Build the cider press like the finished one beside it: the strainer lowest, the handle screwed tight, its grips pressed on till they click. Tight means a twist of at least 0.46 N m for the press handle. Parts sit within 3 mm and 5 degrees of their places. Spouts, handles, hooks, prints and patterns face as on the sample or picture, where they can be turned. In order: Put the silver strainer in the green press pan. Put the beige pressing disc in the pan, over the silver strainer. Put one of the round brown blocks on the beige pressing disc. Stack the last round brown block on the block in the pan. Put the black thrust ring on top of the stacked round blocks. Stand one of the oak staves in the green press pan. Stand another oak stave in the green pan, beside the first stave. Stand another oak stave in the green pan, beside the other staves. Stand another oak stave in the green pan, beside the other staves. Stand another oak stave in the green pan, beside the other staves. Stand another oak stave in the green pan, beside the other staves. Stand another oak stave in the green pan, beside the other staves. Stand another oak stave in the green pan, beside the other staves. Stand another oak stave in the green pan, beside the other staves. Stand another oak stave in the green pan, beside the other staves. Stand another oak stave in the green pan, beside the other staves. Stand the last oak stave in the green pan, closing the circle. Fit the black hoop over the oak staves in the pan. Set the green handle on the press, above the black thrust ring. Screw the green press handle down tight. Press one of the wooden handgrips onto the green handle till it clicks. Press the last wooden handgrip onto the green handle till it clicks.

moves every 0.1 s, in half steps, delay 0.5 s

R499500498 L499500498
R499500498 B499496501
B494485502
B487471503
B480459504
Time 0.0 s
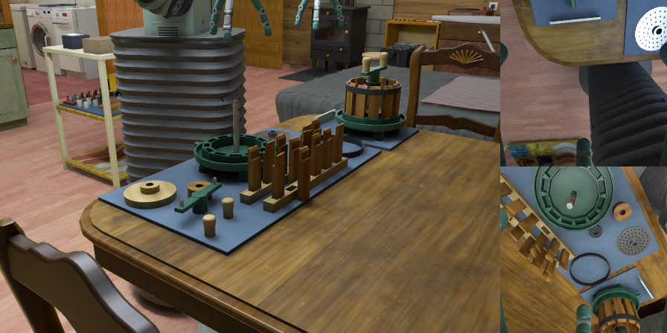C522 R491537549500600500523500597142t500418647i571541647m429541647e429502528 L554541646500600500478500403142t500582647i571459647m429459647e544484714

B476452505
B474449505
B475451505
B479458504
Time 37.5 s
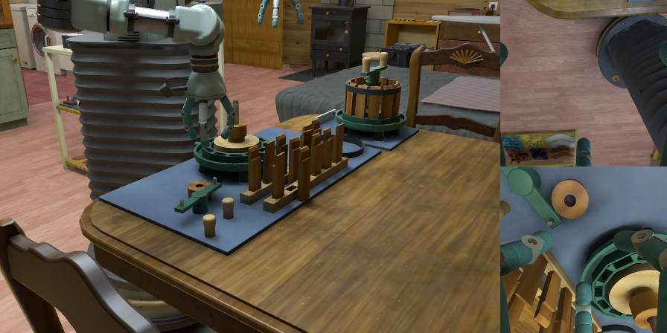C522 R473592501500600501511499599065t500459647i535521647m465520647e405519496 L523541670500600500480500402142t500582647i571459647m429459647e506485738

R498518501499500498500
hold
hold
hold
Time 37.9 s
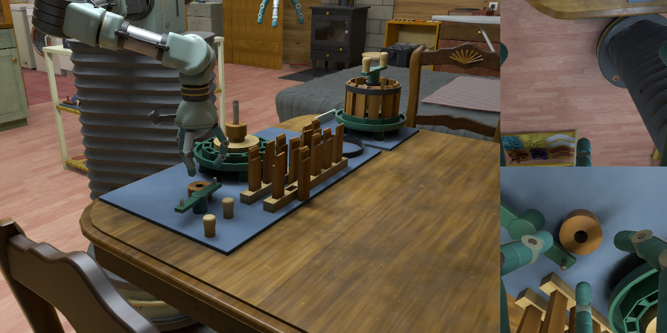C522 R470605496499600500526500597065t500459647i535521647m465520647e405520496 L523541670500600500480500402142t500582647i571459647m429459647e506485738

R498498501
hold
R499498503
hold
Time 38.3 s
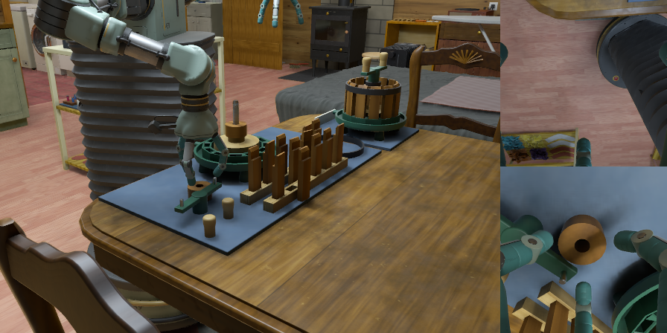C522 R470608496500600500526500596065t500459647i535521647m465520647e405521496 L523541670500600500480500402142t500582647i571459647m429459647e506485738

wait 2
R498504501t500501500i499499500m501500500
R498514501t500505499i494496499m506497499
R498528501t500502500i499499500m502499500
R498538501t500505499i494496499m506496499
R498536501t500499500i502501500m499501500
R498528501
hold
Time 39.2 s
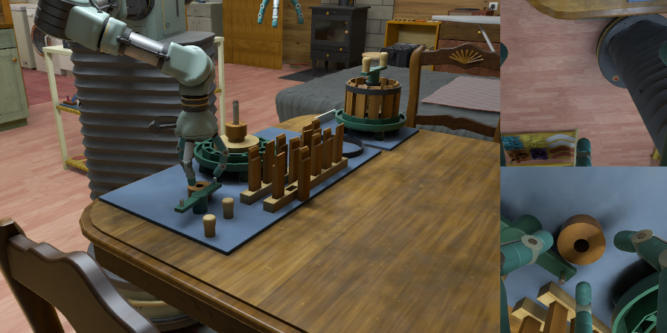C522 R470609496500600500526500596063t500460647i534520647m466520647e406521496 L523541670500600500480500402142t500582647i571459647m429459647e506485738

hold
R498500501
Rt500504500i497498500m503498500
Ri496498500
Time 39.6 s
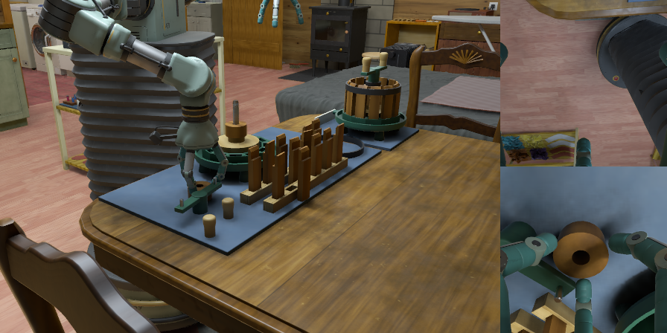C522 R470615496500600500526500597057t500463646i531518646m469518646e408522496 L523541670500600500480500402142t500582647i571459647m429459647e506485738

Rt500504500
Rt500504500i496498500m503498500
Rt500504500i496498500m503498500
Rt500499500i496498500
Rt500499500i496498500m499500500
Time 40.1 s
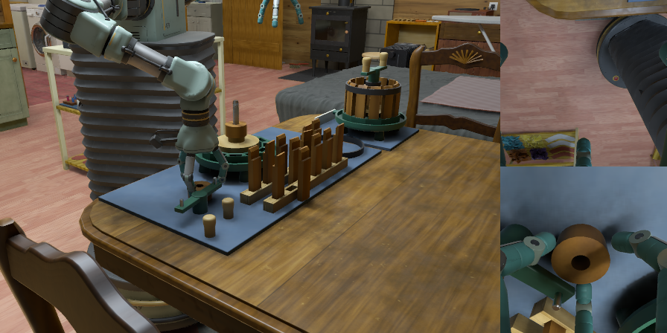C522 R470616496500600500526500597058t500463646i532519646m468519646e409522496 L523541670500600500480500402142t500582647i571459647m429459647e506485738

Rt500506498i494496498m506496498
Rt500513497i487492495m514492496
Rt500517494i481489491m520489492
Rt500515495
R497498504
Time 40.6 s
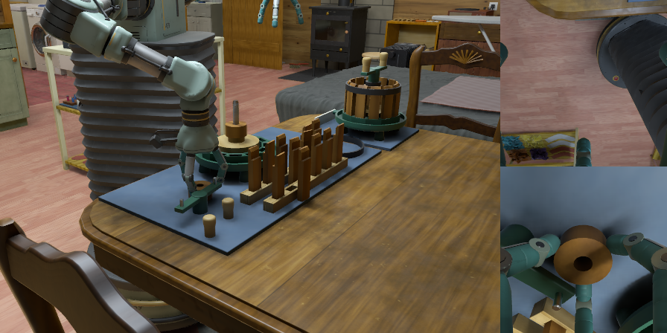C522 R470616496500600500526500597051t500465647i527516647m470517646e409522496 L523541670500600500480500402142t500582647i571459647m429459647e506485738

R493494508
R491484513i482491492
R488466517
R494436516
R499410516
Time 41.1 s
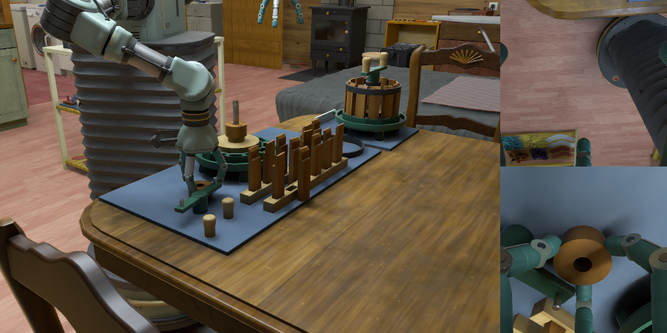C522 R470616496500600500526500597047t500469646i526515646m472517646e409522496 L523541670500600500480500402142t500582647i571459647m429459647e506485738

R511396528
R521396545
R531400563
R536402574
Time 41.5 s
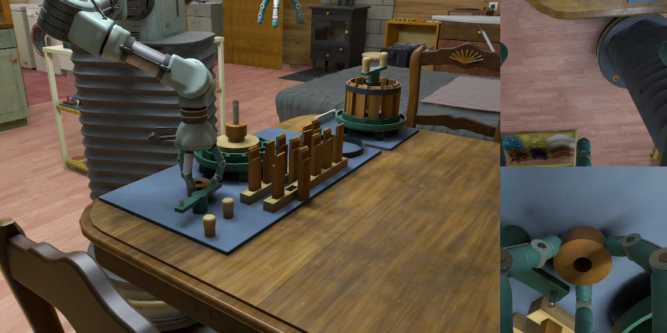C522 R469614498500600500526500597047t500468646i526515646m472517646e407522496 L523541670500600500480500402142t500582647i571459647m429459647e506485738

R538404582e549474497 Le500500500
R539404583i482492493e556468498
R539404583e564460501
R541408583
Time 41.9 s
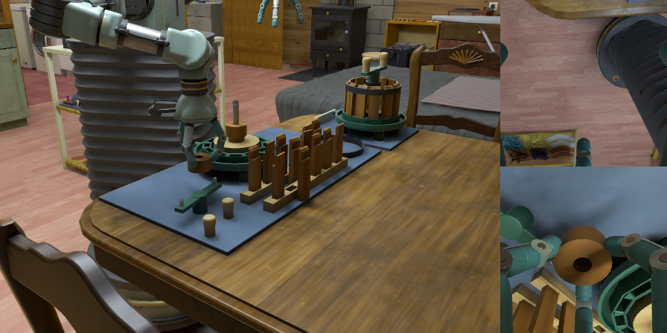C522 R470599502500600500526500596047t500468646i526515646m472517646e403520496 L523541670500600500480500402142t500582647i571459647m429459647e506485738

R542420586
R545436592
R543464592
R540488587
